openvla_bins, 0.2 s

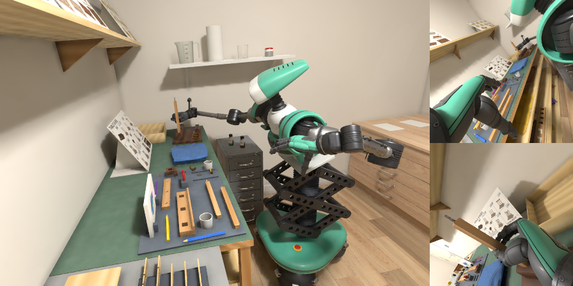R -252 -167 1660, 6 33 -94, -99 12 -2, 12, tips 15 32 124, 24 59 126, 6 60 125, -10 43 56, -20 38 54. L 254 60 839, -29 72 63, 65 63 -43, 96, tips 15 12 123, 21 -106 124, 4 -106 125, -13 -107 122, -28 -104 102. Base. Camera 1315, -8 -94 -34

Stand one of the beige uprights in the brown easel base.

128 132 130 128 128 128 2 128 128 128 128 128 128 128 128 128 128 128 128 128 128 128 128 128 128 128 128 128 255 128 128 128 128 128 128 128 128 128 128 128 128 128 128 128 128 128 128
